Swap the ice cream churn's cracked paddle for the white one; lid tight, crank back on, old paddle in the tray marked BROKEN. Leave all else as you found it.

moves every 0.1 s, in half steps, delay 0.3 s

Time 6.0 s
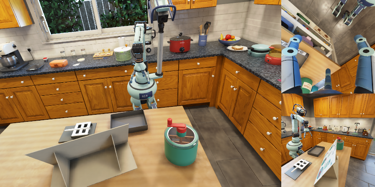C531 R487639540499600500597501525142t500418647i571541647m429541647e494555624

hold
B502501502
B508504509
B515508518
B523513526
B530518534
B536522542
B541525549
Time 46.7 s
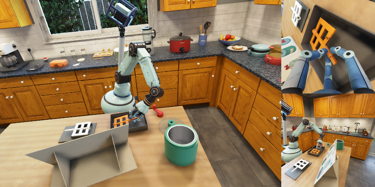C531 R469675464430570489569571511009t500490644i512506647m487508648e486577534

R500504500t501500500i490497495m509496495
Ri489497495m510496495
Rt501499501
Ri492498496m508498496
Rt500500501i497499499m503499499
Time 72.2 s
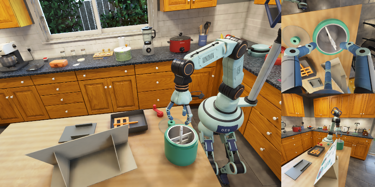C531 R534628411497599490439490421071t500457647i538522646m462521646e613564461

R486580603508516497500
R489588589508514497500
R491590570508512497500
R493586548506508498500
R495570529503506501500
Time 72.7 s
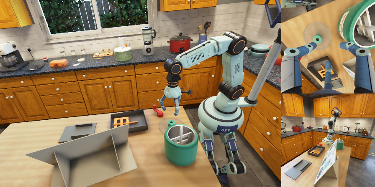C531 R531642439499600496428496431071t500457647i538522646m462521646e613562466

R498548516503504501500
R501528509
R499514503
R499506503
R500502500
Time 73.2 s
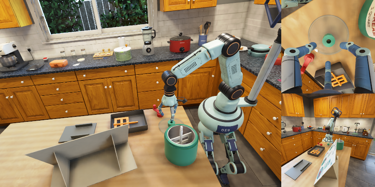C531 R529662452500600499423500437071t500457647i538522646m462521646e607564467

hold
hold
hold
R507520493t500505500i496498500m504498500
R514540486
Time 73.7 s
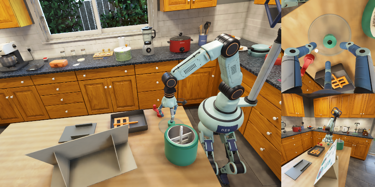C531 R529664452500600500423500437071t500457647i538522646m462521646e606564466

R513544487t500505500i496498500m504498500
R508540494i497498500m503499500
R502534499t500507498i491495498m509495498
R500526500t500503499i496498499m504498499
R500514500t500499500i501500500m499500500
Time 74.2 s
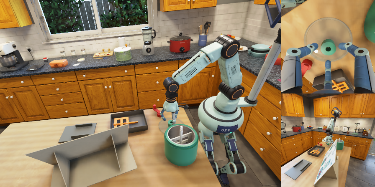C531 R531672450500600500423500437062t500461647i534520647m466519646e605565465

Ri504502501m496502501
hold
hold
Rt500505500i495497500m504498500
Rt500511500i490494500m510494500
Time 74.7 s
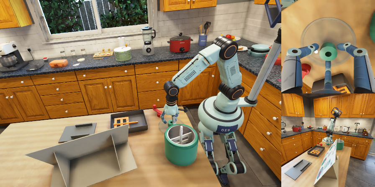C531 R531676450500600500423500436059t500462646i533519646m468518646e603567464

Rt500511500i490494500
Rt500510500i491495500m509495500
Rt500507498i490494496m508496497
Rt500519491i475485486m522487487
Rt500526486i467480477m531482479
Rt500522489i471482482m526485484
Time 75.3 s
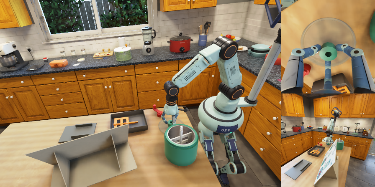C531 R531676450500600500423500436043t500470647i526516648m475514647e603566464

R500496500t500525488i469481480m529484482
R500482500t500528486i466479477m532482479
R500466500t500529485i465478475m534482477
R501446494
R501426490500498500500
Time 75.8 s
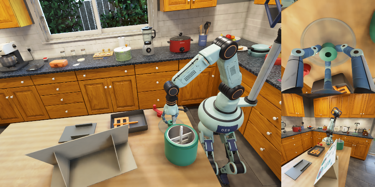C531 R531675450500600500423500437040t500471646i525515646m477513645e603566464

R500404486499494498500
R501388480499494498500
R502380467500492500500
R503380455500488500500
R503384443499486498500
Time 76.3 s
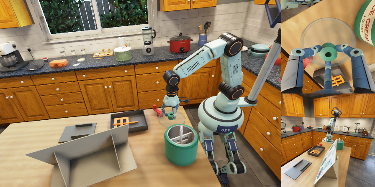C531 R531656447500600499424500434040t500472645i525515646m477513645e609563466

R502392431499484498500
R504402418499484498500
R505412406499482498500
R506430393500478500500
R507458387500478500500
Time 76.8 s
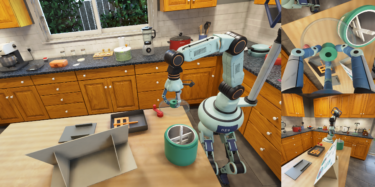C531 R533622430500600499434500425040t500472645i525515646m477513645e612563464

R508504392500480500500
R505548406498480501500
R504566440498486501500
R503568469
R501556487
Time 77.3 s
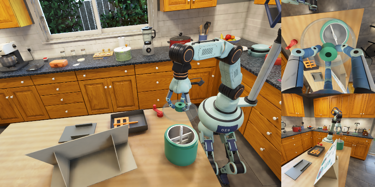C531 R534614404500600500448500415040t500472645i525515646m477513645e604570454

R499538496
R499520498
R500508500
R500502500500498500500
R500500500
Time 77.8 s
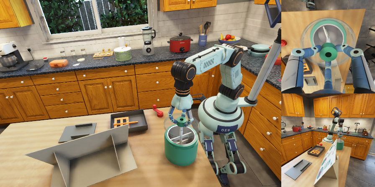C531 R535629398500600500452500413040t500472645i525514646m477513645e604572450

hold
hold
R501500502
R501504502
R500508500
R500510500
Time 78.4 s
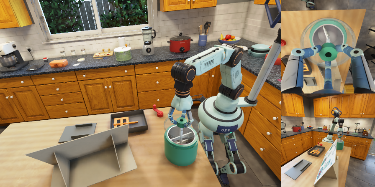C531 R535629398500600500452500412040t500472645i525514646m477513645e604572450

R500510500
R500508500
R500510500
R500510500
R501510502i465477474
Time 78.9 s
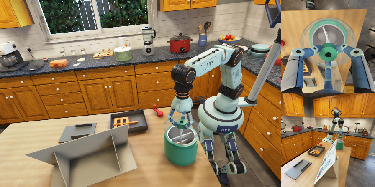C531 R535632398500600500452500412040t500472645i525514646m477513645e604572450

R503508501
R502508499
R500510500
R498510501
R500510500m532481478
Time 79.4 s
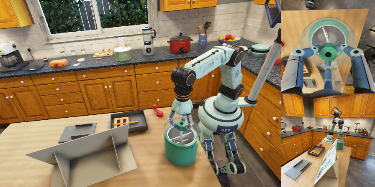C531 R535635398500600500452500412040t500472645i525514646m477513645e604572450

R500510500
R500510500
R500510500
R500510500
R500508500
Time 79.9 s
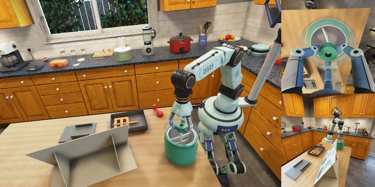C531 R535638398500600500452500412040t500472645i525514646m477513645e604572450

R500508500
R500510500
R500510500
R502510499
R503510501
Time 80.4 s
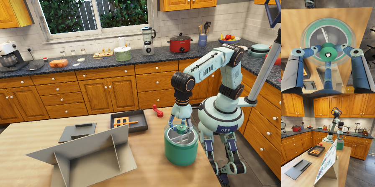C531 R535640398500600500452500412040t500472645i525514646m477513645e604572450

R501510502
R500510500
R500510500
R501496502
hold
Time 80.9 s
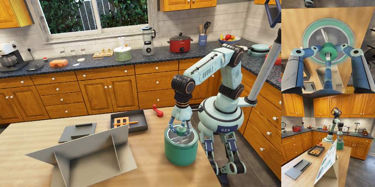C531 R535643398500600500452500412040t500472645i525514646m477514645e604572450

hold
hold
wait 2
R501496502500508500500
R501498502500518500500
R501498502500526500500i463479474m531479478
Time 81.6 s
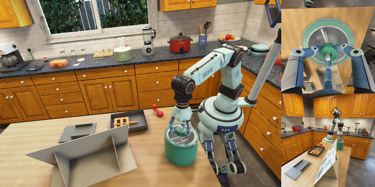C531 R535644398500600500452500412039t500472645i525514646m477514645e604572450

R501498502500534500500
R501498502500548500500
R500498500500560500500
R500500500500570500500
R500500500500580500500
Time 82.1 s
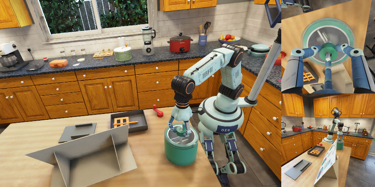C531 R535644398500600500433500426039t500472645i525514646m477514645e604572450

R500500500502584499500
R500500500502580499500
R500500500500574500500
R500498500500566500500
R500498500500554500500
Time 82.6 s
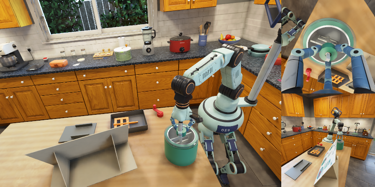C531 R535644398500600500400500495039t500472645i525514646m477513645e604572450

R499498498500542500500
R499498498500532500500
R499498498500524500500
R499498498500522500500i462482474m530478479
R498498497500520500500
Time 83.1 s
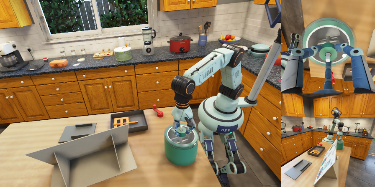C531 R535644398500600500409500541039t500472645i526512646m478514645e604572450

R498498497500514500500
R498498497500510500500m529477479
R498498497500510500500
R498498497500510500500
R498498497500508500500
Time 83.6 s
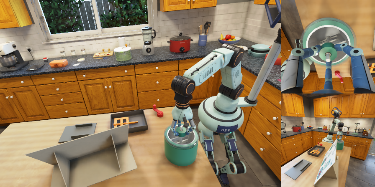C531 R535644398500600500415500553039t500472645i526512646m478515645e604572450

R498498497500508500500i461483474m529476479
R498498497500508500500
R498498497500508500500
R500500500500500500500
Rt501529485i460485474m528475479
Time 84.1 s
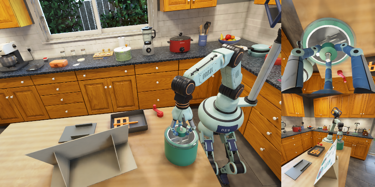C531 R535644398500600500419500559039t500472645i526512646m478515645e604573450

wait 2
Rt501529485m528474479
Rt501526487i465483478m528478481
Rt500512496i481493493m513489494
Rt500499500i500500501m500500501
Rt500498500i502501500m498501500
Rt500496500i503502500m496502500
Rt500487500i510508500m486507500
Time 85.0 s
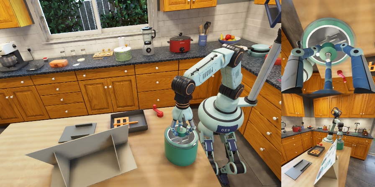C531 R535644398500600500418500558040t500471645i527512646m478515645e604572450

Rt500484500i512510500m484507500
Rt500490500i508507500m488505500
Rt500497501m495502501
Ri500501500
hold
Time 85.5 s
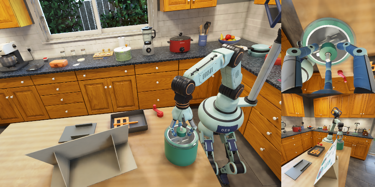C531 R535644398500600500419500559063t500459646i535518646m467520646e604572450

hold
R500498500
R500486500
R500468500
R497448507
R493434519500502500500
R486444555500506500500
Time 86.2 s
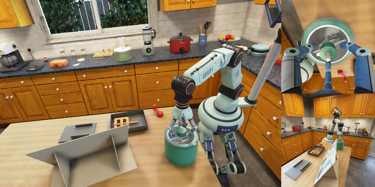C531 R535642398500600500419500559072t500456647i538522646m462522647e604572450

R477468596502508499500
R473494619502508499500
R471510622500508500500
R471522622500510500500
R474530623503510501500
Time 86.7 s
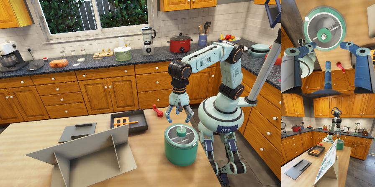C531 R532630410500600500421500562072t500456647i538522646m462522647e606569456

R472536624503508501500
R472540621503508501500
R472546617501510502500
R472552614501510502500
R473558611503508501500
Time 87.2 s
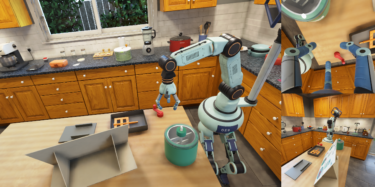C531 R524637448501600500427501569072t500456647i538522646m462522647e607564468

R474564606503508501500
R481564584501508502500
R488562561501506502500
R490554540501504502500
R495540522
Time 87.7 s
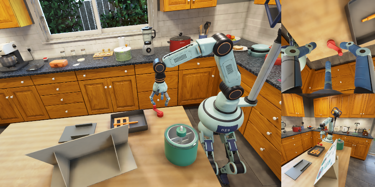C531 R517651475501600500433500574072t500456647i538522646m462522647e600565474

R499524510
R499510503
R498504501
hold
R500500500
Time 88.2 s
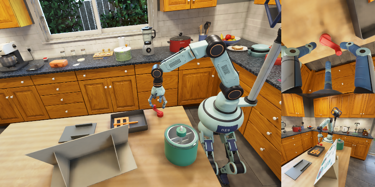C531 R515664486500600500435500576072t500456647i538522646m462522647e595567477

hold
Rt500503500i498499501m502498500
R505518489500504500500t500505500i496498501m505497500
R510542479500508500500t500505500i496498500
R511556481500506500500t500502499i498499499m502499499
R506558491t500510498i488493497m512493497
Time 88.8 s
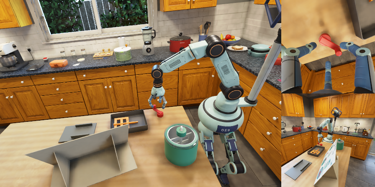C531 R515666485500600500436500577068t500458647i537521647m464521647e594567477

R502552499t500503499i497498499m503498499
R500538500t500500501i500500501m499500501
R500522500t500496501m495503501
R500508500
R500502500500502500500
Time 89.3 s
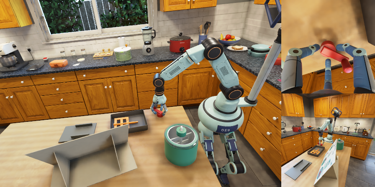C531 R517679482500600500438500579051t500466646i529517645m472516645e591570476

hold
hold
Rt500502500i497499500m502499500
Rt500512500i489494500m510494500
hold
Rt500512500i490494500m510494500
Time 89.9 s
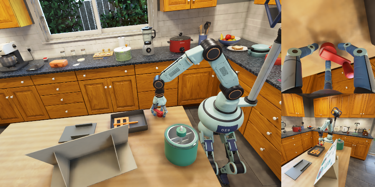C531 R517681482500600500439500579059t500462647i533519647m467519646e589571476

Rt500499500i500500499m501499500
Rt500509496i487492494m511493495
Rt500522490i472483484m526485486
Rt500533482i461477472m538478473
R500498500t500533482m538478473
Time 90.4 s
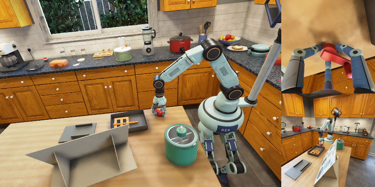C531 R517681482500600500439500579044t500470647i526516648m474515647e589571476

R500488500500498500500
R499472498
R501452490500494500500t500531483
R504434481500486500500
R510420460499476498500
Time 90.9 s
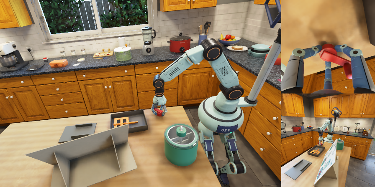C531 R517679482500600500438500578039t500473646i523515646m475515646e590571476

R513414436499466498500
R516416415500460500500
R520420403499458498500
R523428396499456498500
R522434392499456498500
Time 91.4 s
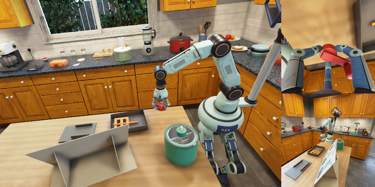C531 R519657468500600500420500560039t500473646i523515646m476515646e601565472

R523438386497456499500
R523444386497456499500
R524448384499456498500
R524454384499456498500
R524462384498456501500
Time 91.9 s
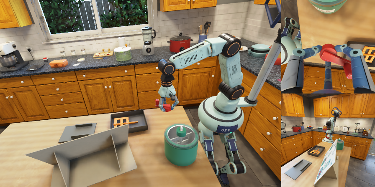C531 R525640441500600500404500527039t500473646i523515646m476515646e607564466

R525468385498456501500
R524478398499458498500
R516490420499464498500
R510502443497472499500
R507512464498484501500
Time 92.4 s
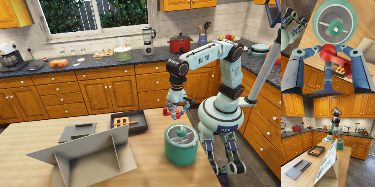C531 R532628410500600501401500485039t500473646i523515646m476515646e606568457

R504510481498492501500
R502506492
R501502497
hold
R500500500
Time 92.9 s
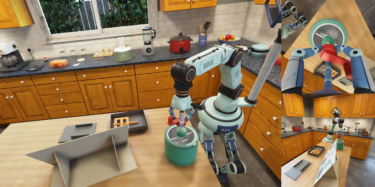C531 R535629398500600500406500467039t500473646i523515646m476515646e604572450

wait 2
R500502500
R502508499500504500500
R503510498500508500500
R503510498500508500500
R503510501500506500500
R503510501
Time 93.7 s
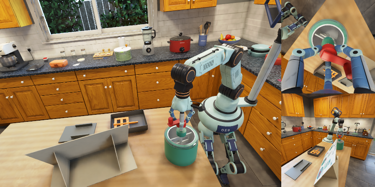C531 R535631398500600500405500469039t500473646i523515646m476515646e604572450

R500510500
R500510500
R500512500t500531484i463476473m537477472
R500510500
R500510500
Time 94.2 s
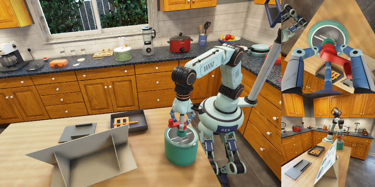C531 R535634397500600500404500472039t500473646i523515646m476515646e604572450

R500510500
R500510500
R500512500
R500512500
R500510500
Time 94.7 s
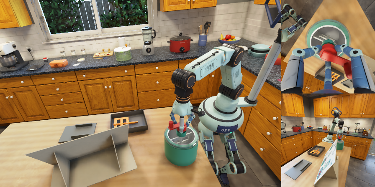C531 R535637397500600500404500472039t500473646i524514646m476514646e604572450

R500506500
R500500500
hold
hold
hold
hold
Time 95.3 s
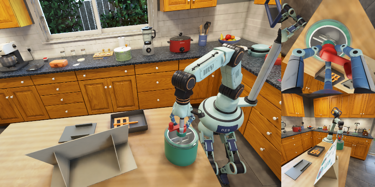C531 R535638397500600500404500472039t500473646i524514646m476514645e604572450

hold
Rt500523490i472483484m527482484
Rt500507498i491495497m509494497
Rt500499500i501500500m499500500
R502500499t500497500i503501500m498502500
Rt500495500i505503500m496502500
R500500500t500481500i517509500m484509500
Rt500479500i518511500m480511500
Rt500484500i514508500m485508500
Rt500494500m493503500
Ri502501500m499500500
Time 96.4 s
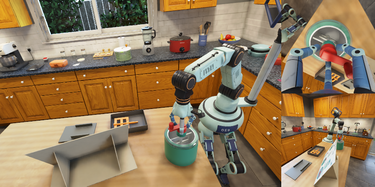C531 R535638397500600500404500472062t500460647i534520647m467520646e604572450

hold
hold
R500494500
R500478500
R500458500
R505436504
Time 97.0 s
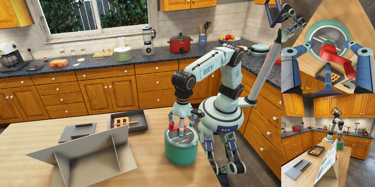C531 R535638397500600500404500472085t500450647i544525647m456525646e604572450

R514420514
R536418536
R553424551
R552442550
R540462538
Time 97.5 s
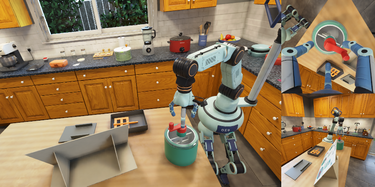C531 R539620401500600500404500472085t500450647i544525647m456525646e608568454

R520482520
hold
hold
R500500500
hold
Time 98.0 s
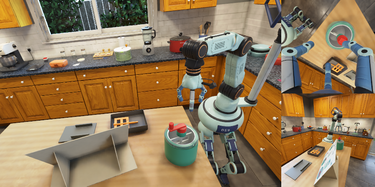C531 R548611410500600499404500472085t500450647i544525647m456525646e617563460

hold
hold
hold
hold
hold
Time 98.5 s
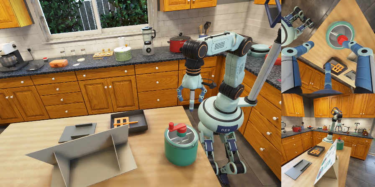C531 R548611410500600500404500472085t500450647i544525647m456525646e617563460

hold
hold
hold
